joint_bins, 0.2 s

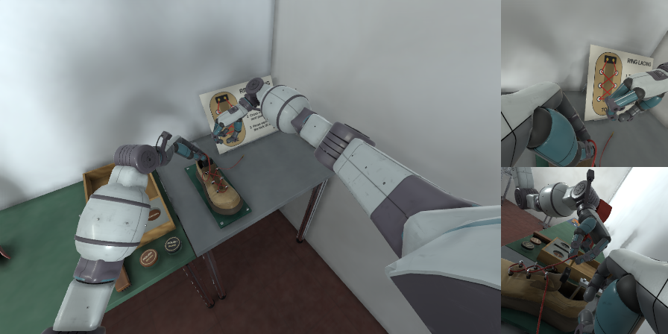R joints 72 29 -51 46 112 -88 -89, 803 -203 980, -5 32 -95, -11 94 32, 5, tips 24 40 133, 27 77 135, 9 54 93. L joints 40 13 -29 97 40 -63 52, 735 -90 1005, -5 -75 -66, -100 0 8, 0, tips 21 -49 153, 25 -68 155, 9 -56 78. Torso joints 554. Base. Head -23 45. Camera 123 -32 1536, 64 -28 -71, -40 -92 0

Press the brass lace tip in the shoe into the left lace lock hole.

128 128 128 127 128 128 128 11 128 128 128 128 128 128 128 128 128 128 128 128 127 129 129 127 0 128 128 128 128 128 128 128 128 128 128 128 128 128 128 128
